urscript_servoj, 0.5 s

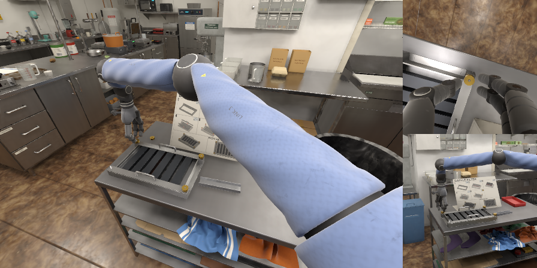R joints 100 -13 -113 41 -80 25 159, 938 213 81, 1 0 -100, 97 -24 1, 32, tips 0 -28 176, 15 26 178, -15 26 178. Torso joints 652. Head -9 35. Camera 145 -14 634, 80 -12 -58, -15 -99 0
servoj([1.7414, -0.2353, -1.9700, 0.7174, -1.3940, 0.4283, 2.7703])
rq_move(202)
set_thumb([0.000, -0.028, 0.176])
set_index([0.015, 0.026, 0.178])
set_middle([-0.015, 0.026, 0.178])
set_torso([0.652])
set_head([-0.1538, 0.6174])

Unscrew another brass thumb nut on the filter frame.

servoj([1.7166, -0.2369, -1.9556, 0.7086, -1.3910, 0.4013, 2.9338])
set_thumb([0.000, -0.028, 0.177])
set_index([0.015, 0.027, 0.178])
